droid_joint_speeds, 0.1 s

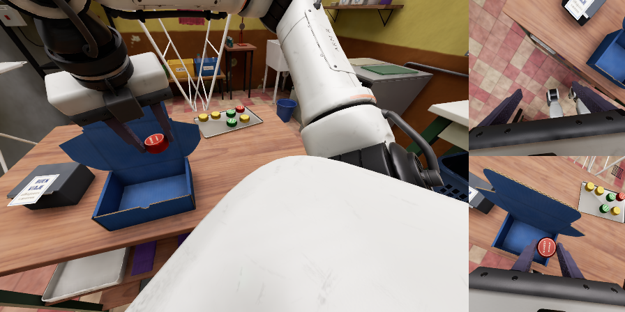R joints 133 39 -102 117 -74 100 -82, 409 -205 1005, 28 -26 -92, -46 -88 11, 51. L joints 115 35 -88 94 -68 104 -118, 441 155 1000, 0 0 -100, 0 -100 0, 128. Torso joints 240. Base. Head -57 43. Camera 115 -69 1214, 40 -61 -68, -84 -54 0

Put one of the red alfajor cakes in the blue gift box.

[-0.39, -0.57, -0.17, -0.20, -0.41, -0.36, 0.52, 0.61, 0.00, 0.00, 0.00, 0.00, 0.00, 0.00, 0.00, 0.00, 0.000, 0.000, 0.000, 0.00, 0.00, 0.00]
